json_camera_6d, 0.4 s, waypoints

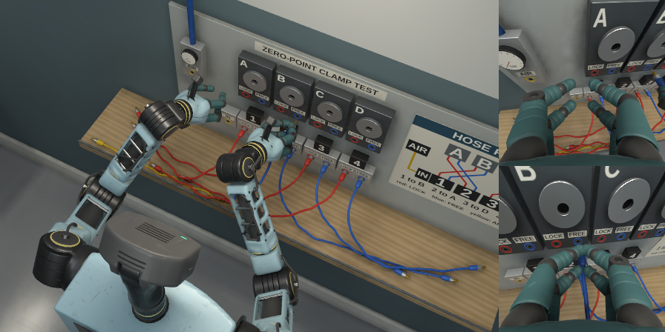R 88 -85 1546, 53 -41 75, 81 50 -30, 0, tips 19 -2 131, 19 7 132, -19 9 132, -19 -7 132. L -88 -164 1556, 48 -30 82, 82 50 -29, 17, tips 19 17 131, 19 -16 131, -19 -16 131, -19 17 131. Base. Camera 1559, 2 -53 -85
{"right": {"position": [0.088, -0.085, 1.546], "rotation": [0.254, -0.763, -0.594, 0.812, 0.502, -0.298], "gripper": 0.000, "thumb": [0.019, -0.002, 0.131], "index": [0.019, 0.007, 0.132], "middle": [-0.019, 0.009, 0.132], "ring": [-0.019, -0.007, 0.132]}, "left": {"position": [-0.088, -0.164, 1.556], "rotation": [0.324, -0.812, -0.485, 0.817, 0.498, -0.290], "gripper": 0.017, "thumb": [0.019, 0.017, 0.131], "index": [0.019, -0.016, 0.131], "middle": [-0.019, -0.016, 0.131], "ring": [-0.019, 0.017, 0.131]}, "base": [0.000, 0.000, 0.000]}

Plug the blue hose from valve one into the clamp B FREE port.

{"right": {"position": [0.090, -0.090, 1.548], "rotation": [0.237, -0.774, -0.588, 0.841, 0.466, -0.275], "gripper": 0.000, "thumb": [0.019, 0.030, 0.106], "index": [0.019, -0.039, 0.090], "middle": [-0.019, -0.037, 0.090], "ring": [-0.019, 0.039, 0.089]}, "left": {"position": [-0.087, -0.164, 1.556], "rotation": [0.328, -0.811, -0.485, 0.812, 0.504, -0.294], "gripper": 0.017, "thumb": [0.019, 0.017, 0.131], "index": [0.019, -0.016, 0.131], "middle": [-0.019, -0.016, 0.131], "ring": [-0.019, 0.017, 0.131]}, "base": [0.000, 0.000, 0.000]}
